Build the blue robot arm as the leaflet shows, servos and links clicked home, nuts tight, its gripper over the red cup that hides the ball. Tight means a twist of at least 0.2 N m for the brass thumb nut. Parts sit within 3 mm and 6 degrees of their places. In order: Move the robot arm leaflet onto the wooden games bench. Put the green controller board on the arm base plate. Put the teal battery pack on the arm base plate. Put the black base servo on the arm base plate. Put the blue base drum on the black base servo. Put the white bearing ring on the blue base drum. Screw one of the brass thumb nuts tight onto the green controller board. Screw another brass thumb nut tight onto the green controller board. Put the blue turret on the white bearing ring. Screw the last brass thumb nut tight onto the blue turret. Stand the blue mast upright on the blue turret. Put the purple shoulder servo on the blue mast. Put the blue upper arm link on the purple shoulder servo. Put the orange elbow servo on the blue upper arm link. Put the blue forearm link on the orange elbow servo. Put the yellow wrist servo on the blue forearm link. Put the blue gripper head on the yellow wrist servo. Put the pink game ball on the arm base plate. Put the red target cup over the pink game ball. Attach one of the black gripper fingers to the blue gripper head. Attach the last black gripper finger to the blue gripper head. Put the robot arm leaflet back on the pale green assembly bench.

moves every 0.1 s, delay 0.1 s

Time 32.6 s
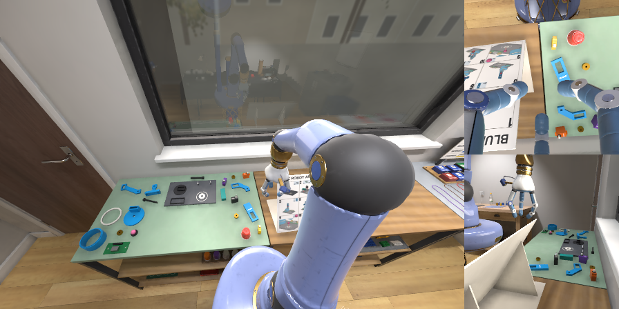C541 R541641348502600492410505544042t500474647i525515646m473516646e537537284

R455531496504475502500t500505500i496498500m503498500
R460527496503479502500t500505500i496498500m503498500
R466524497502484502500t500505500i496498500m503498500
R473519498502489502500t500505500i496497500m503498500
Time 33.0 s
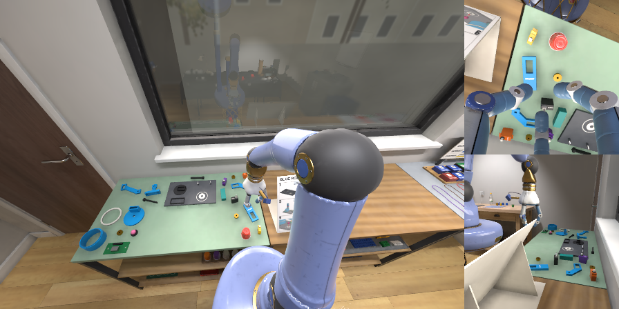C541 R521655347501600498400501506031t500480647i520512646m477514646e534538289

R479515499502492501500t500505500i496497500m503498500
R488509499t500505500i496497500m503498500
Rt500505500i496498500m503498500
Rt500505500i496498500m504498500
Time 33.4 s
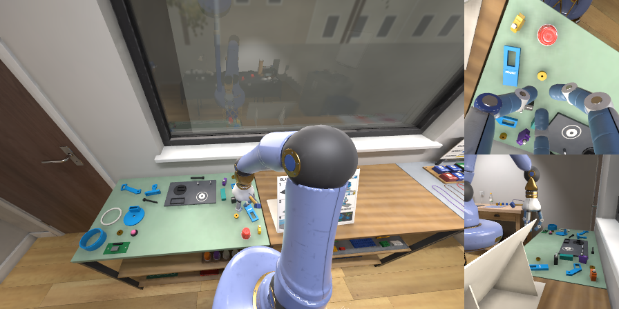C541 R512661346501600500400501494021t500486647i516509646m480511646e531540293

Rt500505500i496498500m504498500
R500499500500499500500t500505500i496497500m504498500
Rt500505500i496497500m504498500
R500500500i496497500m504498500
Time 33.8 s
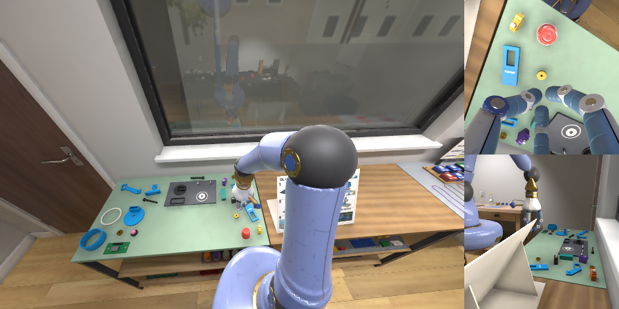C541 R511661346500600500400500493010t500492647i511507647m484509646e531540293

Ri495498500m504498500 B500504500
Ri495497499m504498500 B500510500
Ri495497499m504497500 B500516500
Rm504497500 B499521500
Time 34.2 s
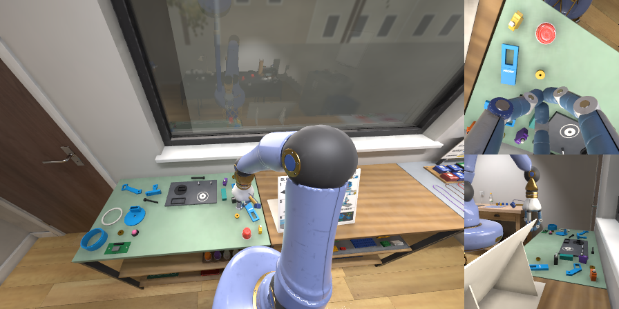C541 R511661346500600500400500493003t500495647i508505648m489507646e531540293

Rm504497500 B499527500
Rm505497500 B499532500
Ri497498498m504498499 B499537500
Rt500507496i491495495m506496496 B499542500
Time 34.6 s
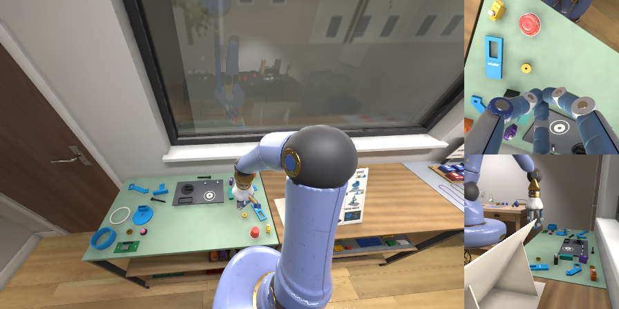C541 R511661346500600500400500493000t500494648i508504648m492505648e531540293

Rt500511494i486492492m511493492 B499545500
Rt500517490i478488485m519489486 B499547500
Rt500517490i479487485 B499549500
B498551500
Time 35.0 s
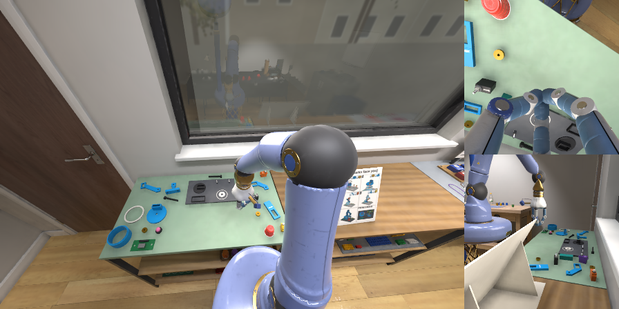C541 R511661346500600500400500493000t500495647i506504647m494504646e531540293

B498551500
B499551500
B499549500
B499547500
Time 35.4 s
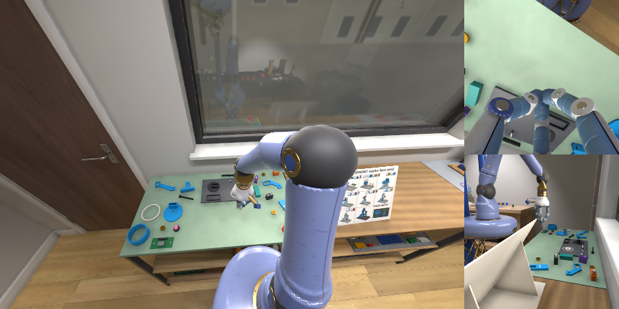C541 R511661346500600500400500493000t500495647i506504647m494504646e531540294

B499544501
B499541501
B499536500
B499532500
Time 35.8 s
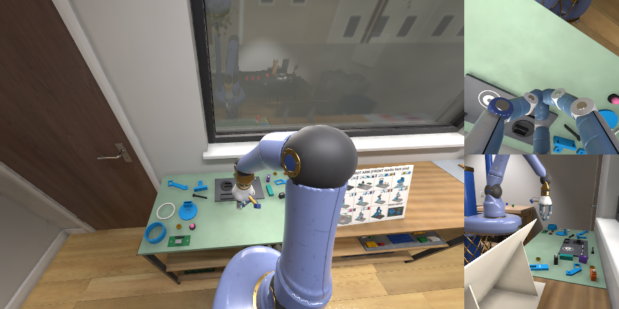C541 R512661346500600500400500493000t500495647i506504647m494504646e531540293

B499527500
B499521500
B500514500
B500508500
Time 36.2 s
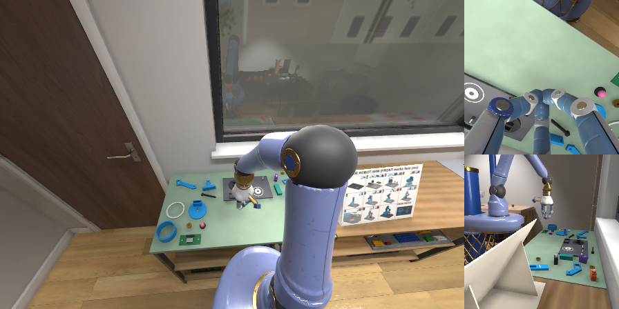C541 R512661346500600500400500493000t500495647i506504647m494504646e531540293

hold
hold
hold
hold
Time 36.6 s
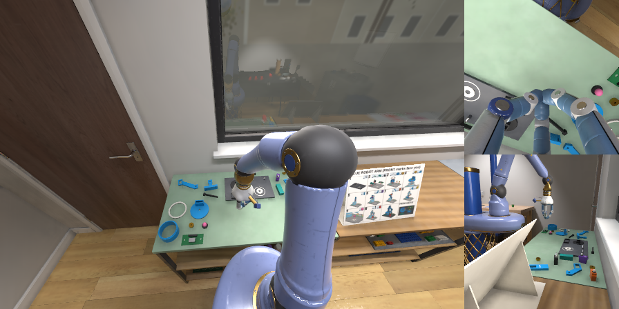C541 R511661346500600500400500493000t500495647i506504647m494504646e531540294

hold
hold
R489503496
R476508491
R464512487
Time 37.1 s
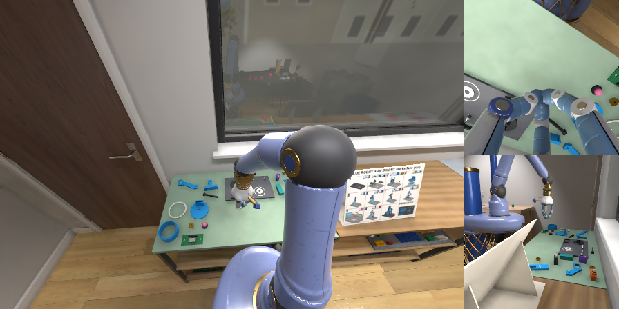C541 R509662345500600500400500493000t500495647i506504647m494504646e530540294

R457513485
R451515483
R447516482
R446517480
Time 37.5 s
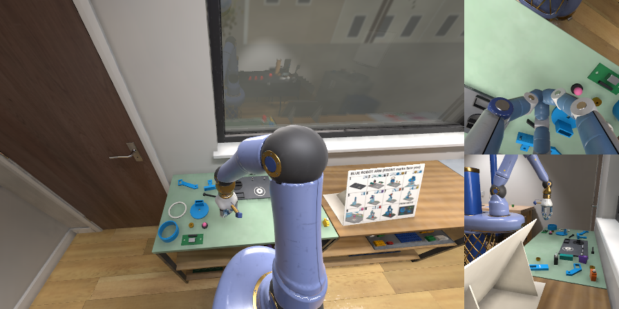C541 R491668339501600500400501493000t500495647i506504647m494504646e522543298

R447517481
R448516481
R451516482
R456515484
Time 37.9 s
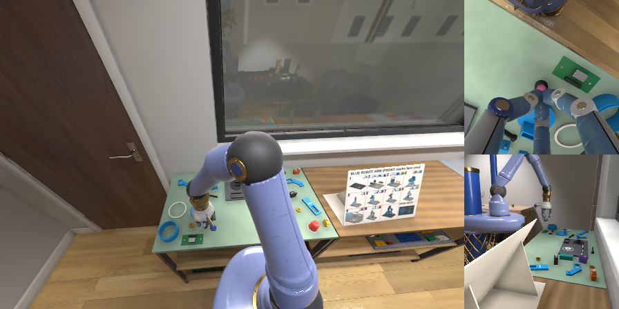C541 R468675330501600500400501493000t500495647i506504647m494504646e508549301

R462515487
R470515490
R477516492
R487516495
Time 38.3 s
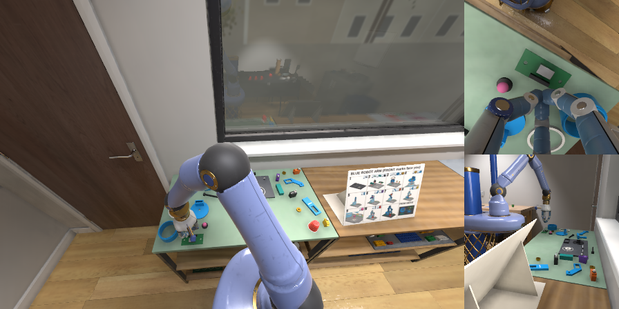C541 R451682324501600500400501493000t500495647i506504647m494504646e496556303

R496514498
R500508500
hold
hold
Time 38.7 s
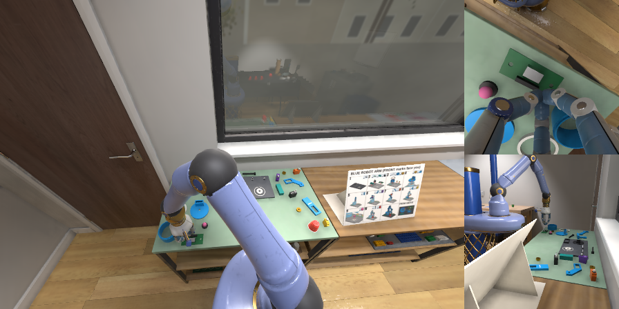C541 R447688323500600500400500493000t500495647i506504647m494504646e491560304

hold
hold
Rt500500498i497498498m499500501
Rt500495499i501500499m499500500
Rt500495499
